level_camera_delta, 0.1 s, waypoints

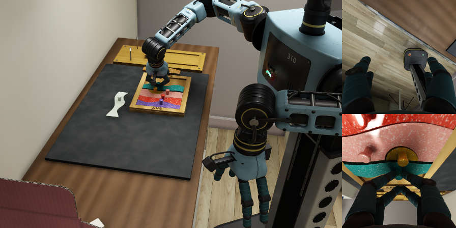R -29 797 1344, 7 87 49, -99 1 14, 6, tips 18 -11 131, 19 11 131, -19 9 130, -19 -2 130. L 157 594 541, 0 100 0, -34 0 94, 112, tips 19 66 131, 19 -66 131, -19 -66 131, -19 66 131. Base. Camera 858, 1 58 81, 100 -2 0

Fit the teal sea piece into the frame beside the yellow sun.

R502501495500500500494t500511495i500482491m500486493r500515491 L500500499 B500500500
